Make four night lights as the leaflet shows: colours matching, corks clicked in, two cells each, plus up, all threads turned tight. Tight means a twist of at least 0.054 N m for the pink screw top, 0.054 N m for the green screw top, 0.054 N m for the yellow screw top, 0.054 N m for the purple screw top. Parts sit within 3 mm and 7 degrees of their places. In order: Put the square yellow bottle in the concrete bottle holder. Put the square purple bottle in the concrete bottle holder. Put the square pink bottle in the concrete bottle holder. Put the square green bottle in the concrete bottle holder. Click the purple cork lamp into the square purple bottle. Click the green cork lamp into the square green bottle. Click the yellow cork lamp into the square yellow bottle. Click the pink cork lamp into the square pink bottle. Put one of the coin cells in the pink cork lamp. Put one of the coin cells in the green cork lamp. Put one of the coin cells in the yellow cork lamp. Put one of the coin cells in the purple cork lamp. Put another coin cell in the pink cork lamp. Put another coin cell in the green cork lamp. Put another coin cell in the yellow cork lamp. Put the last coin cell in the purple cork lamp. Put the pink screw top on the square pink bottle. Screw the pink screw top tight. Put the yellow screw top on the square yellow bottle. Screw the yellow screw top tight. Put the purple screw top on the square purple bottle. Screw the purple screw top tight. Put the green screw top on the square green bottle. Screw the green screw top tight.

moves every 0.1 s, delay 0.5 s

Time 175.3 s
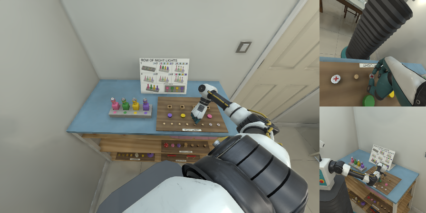C549 R565660354500600500439500421006t518531607i518561608m506544565r490542557l478541552e595593300 E468549

R443481513500512500500
R442481513500512500500
R442482513501512500500
R443482513501512500500
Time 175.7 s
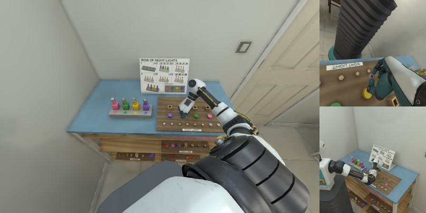C549 R543652359500600500428500430006t518531607i518561608m506544565r490542557l478541552e585601304 E468549

R443481513501512500500
R443481513500512500500
R442480513500513501500
R442480513501513500500
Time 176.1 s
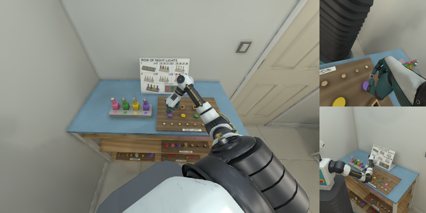C549 R521645365501600499418500443006t518531607i518561608m506544565r490542557l478541552e569609309 E468549

R442480512501512500500
R442481512501512500500
R443481512501512500500
R444481512501512500500
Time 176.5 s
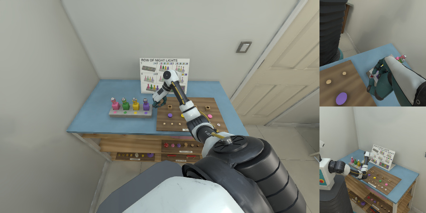C549 R499639370500600499410500457006t518531607i518561608m506544565r490542557l478541552e548613313 E468549

R443481512501512500500
R443483513501512500500
R442485513501512500500
R446493512501511500500
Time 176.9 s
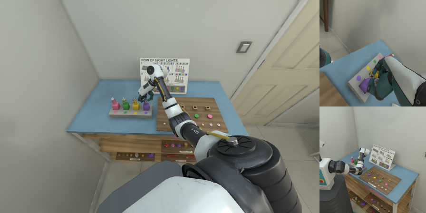C549 R476632375500600499404500473006t518531607i518561608m506544565r490542557l478541552e527610315 E468549

R455504510501510500500
R469514506501508500500
R484518503
R495515501
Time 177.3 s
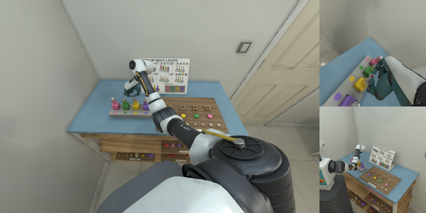C549 R457626380500600499401500487006t518531607i518561608m506544565r490542557l478541552e508601317 E468549

R500508499
hold
hold
hold
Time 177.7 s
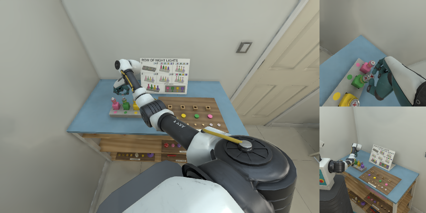C549 R438628384501600499400501501006t518531607i518561608m506544565r490542557l478541552e496590317 E468549

hold
R500498499
R500499499
R501503498
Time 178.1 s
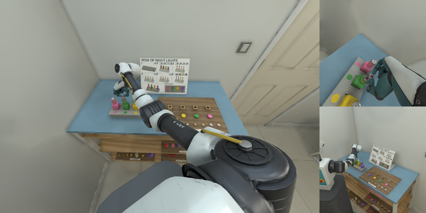C549 R438631385500600499400500502006t518531607i518561608m506544565r490542557l478541552e495591317 E468549

R501509497501500501500
R500511497
R500509498
R500504499
Ri500497498
Rt500501500i500499500
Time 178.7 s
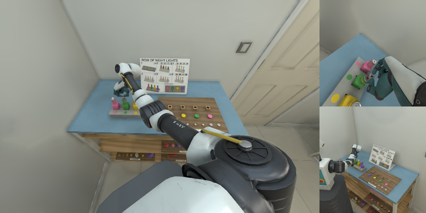C549 R438632385500600499400500502006t518531607i518561608m506544565r490542557l478541552e496591316 E468549

Rt500499500i500501500
Rt500496500i500503500
Rt500495501i500505500
Rt500497500m500499504r500500502l500500502
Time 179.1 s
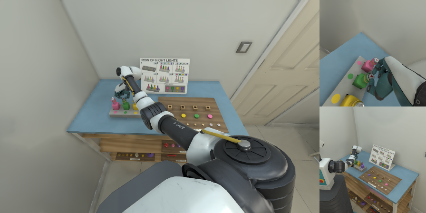C549 R438636385500600500400500502006t518531607i518561608m506544565r490542557l478541552e496593316 E468549

Rm500500506r501497503l500499503
Rt500501499m500500506r500499506
Rm500500505r500500504
Rr500500503l500500502
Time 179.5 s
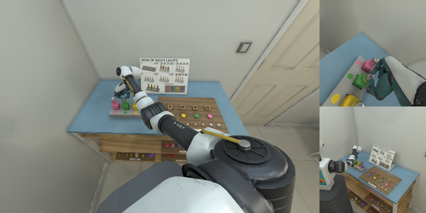C549 R438636385499600500400499502009t518529607i518563608m506544565r490542557l478541552e496592316 E468549

Ri499500499m500500502r500500502
Rm500500501r500500502
Rm500500501r500500502l501500502
Rr500500502
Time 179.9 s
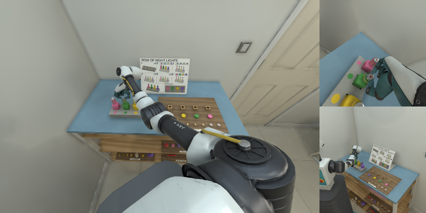C549 R438636385499600500400499502013t518527607i518566608m506544570r490540561l478540555e496592316 E468549

hold
Rl500500501
R500498497l500499501
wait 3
R500491499
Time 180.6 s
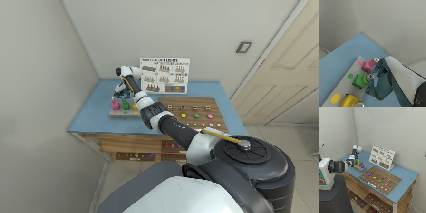C549 R438636385499600500400499502012t518528606i517566608m506543574r490540566l479540558e496592316 E468549

R501482498
R506466498
R513457497
R529460496
R543475493
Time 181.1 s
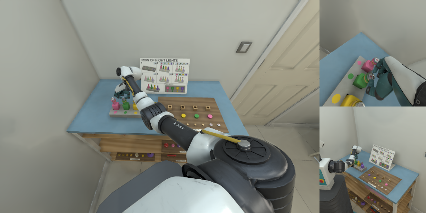C549 R438636384500600500400500502012t518528606i517566608m506543574r490540566l478539559e496593316 E468549

R554495492
R557509492
R558519492
R558521492
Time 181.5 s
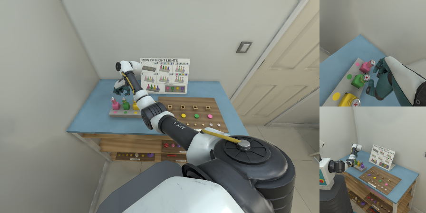C549 R440625384499600500400499502012t518528606i517566608m506543574r490540566l478539559e497593316 E468549

R557520492
R556519492
R555518492
R551516492
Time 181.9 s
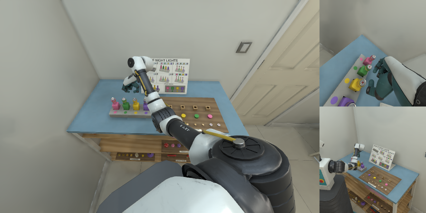C549 R459621382499600501400499502012t518528606i517566608m506543574r490540566l478539559e509602316 E468549

R538512494
R524508496
R511503497
hold
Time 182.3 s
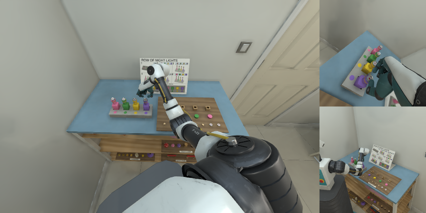C549 R481629380499600501400499502012t518528606i517566608m506543574r490540566l478539559e531612314 E468549

hold
hold
B500500495
B500500482
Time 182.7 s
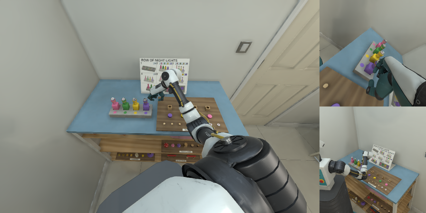C549 R496635378499600500400499502012t518528606i517566608m506543574r490540566l478539559e549614311 E468549

B500500464
B500500448
B500500439
B500500438
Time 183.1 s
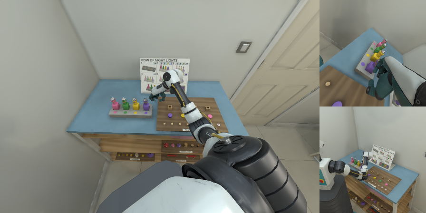C549 R498635378499600500400499502012t518528606i517566608m506543574r490540566l478539559e551614311 E468549

B500500444
B500500456
B500500473
hold
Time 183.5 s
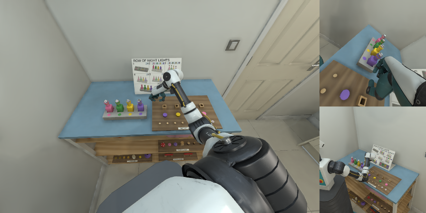C550 R498635377500600500400500502012t518528606i517566608m506543574r490540566l478539559e551614311 E468549

hold
hold
R505501498 B500500500
R513503497
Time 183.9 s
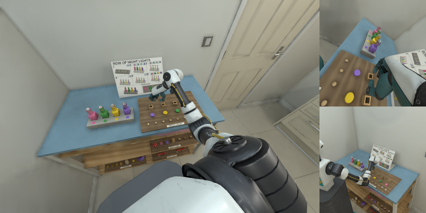C549 R498635378499600500400499502012t518528606i517566608m506543574r490540566l478539559e550614311 E468549

R526508496
R537512495
R546517494
R550519493
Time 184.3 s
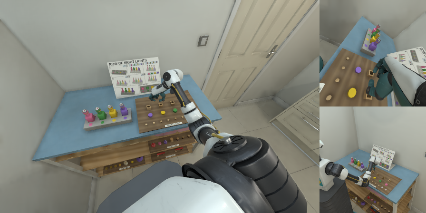C549 R498635378499600500400499502012t518528606i517566608m506543574r490540566l478539559e551614311 E468549

R550519493
R551519493
R550518493500500499500
R550519493
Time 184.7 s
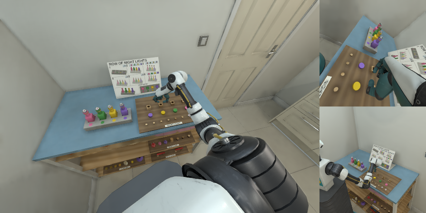C549 R506639377500600500400500502012t518528606i517566608m506543574r490540566l478539559e561612309 E468549

R550519493
R550520494
R546520495
R540520495
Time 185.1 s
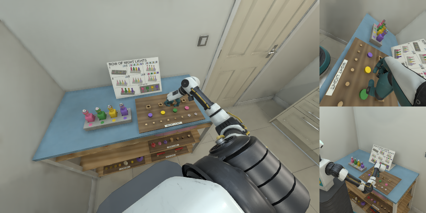C549 R526647375499600500400499502012t518528606i517566608m506543574r490540566l478539559e581604304 E468549

R527518496
R512514497500499500500
R502508498
hold
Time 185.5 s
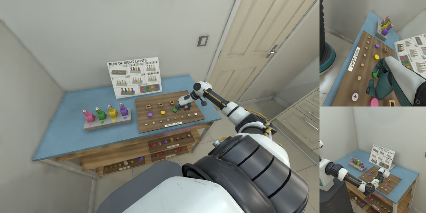C549 R546655372500600500400500502012t518528606i517566608m506543574r490540566l478539559e595593301 E468549

hold
hold
hold
R499502500
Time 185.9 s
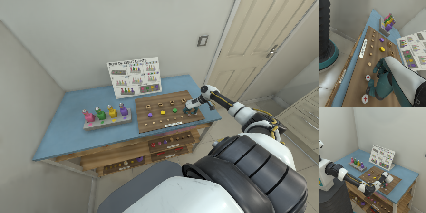C549 R557662371500600500400500501012t518528606i517566608m506543574r490540566l478539559e597591299 E468549

R499506500
R499508499499501500500
R499507499
R499504499
hold
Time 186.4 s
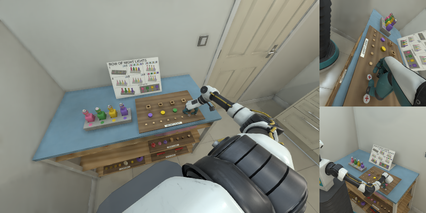C549 R558663371500600500400500501012t518528606i517566608m506543574r490540566l478539559e597592299 E468549

hold
Rt500505500i501495500
hold
Ri501495500
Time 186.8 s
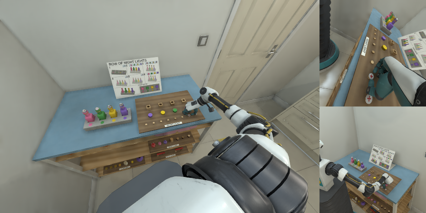C549 R558667371500600499400500502012t518528606i517566608m506543574r490540566l478539559e595595299 E468549

Ri500495500
Rt500499499i500498499r500500499
Rt500501498i500497498m500500497r500500497l501501498
hold
Rt500504499i500497499m500500497r500500497l501500497
